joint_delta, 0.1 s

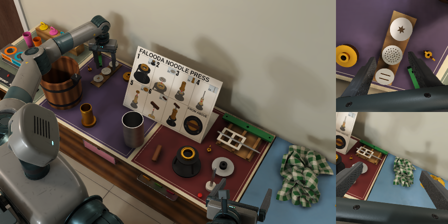R joints -4 68 50 143 -99 81 12, 469 -424 1165, 85 21 -47, 35 -91 23, 128. L joints 72 49 -68 56 -105 91 -138, 705 545 835, 0 0 -100, -61 79 0, 71. Torso joints 666. Base. Camera -99 -612 2198, 46 42 -78, 69 -72 2

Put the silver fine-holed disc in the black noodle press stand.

L498500500502500498501500 B500500500
